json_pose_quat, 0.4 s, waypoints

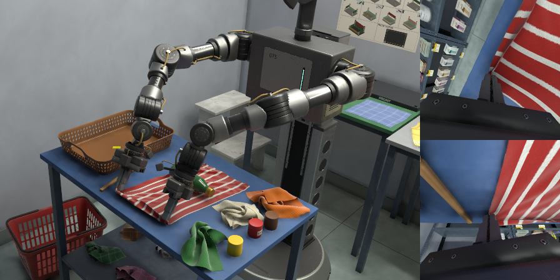R 761 -196 26, 52 6 -85, -27 96 -9, 2. L 756 36 29, 51 0 -86, -83 -26 -49, 3. Base. Camera 1591 918 947, -67 -58 -47, -68 73 7
{"right": {"position": [0.761, -0.196, 0.026], "rotation": [0.270, -0.143, 0.952, -0.007], "gripper": 0.002}, "left": {"position": [0.756, 0.036, 0.029], "rotation": [0.160, -0.766, 0.585, -0.212], "gripper": 0.003}, "base": [0.000, 0.000, 0.000]}

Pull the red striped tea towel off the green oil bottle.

{"right": {"position": [0.764, -0.198, 0.021], "rotation": [0.278, -0.140, 0.950, -0.012], "gripper": 0.000}, "left": {"position": [0.761, 0.036, 0.024], "rotation": [0.167, -0.758, 0.591, -0.219], "gripper": 0.000}}
